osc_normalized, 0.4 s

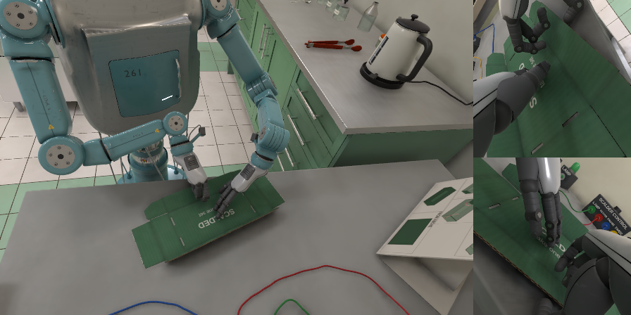R 428 12 1, 16 -1 -99, 98 -6 16, 26, tips 16 18 106, 16 76 107, 6 44 74. L 513 131 1, 19 14 -97, -7 99 13, 30, tips 56 -104 75, 27 -144 96, 4 -154 101. Base. Camera 824 -227 695, -50 46 -74, 55 82 14

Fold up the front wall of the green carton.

[0.024, 0.000, 0.009, -0.001, -0.028, 0.000, 0.45, 0.000, 0.000, 0.000, 0.000, 0.000, 0.000, 0.000, 0.000, 0.000, 0.000, 0.000, 0.000, 0.000, 0.000, 0.000, 0.68, 0.000, 0.000, 0.000, 0.000, 0.006, 0.005, 0.000, 0.000, 0.000, 0.000, 0.000, 0.000]
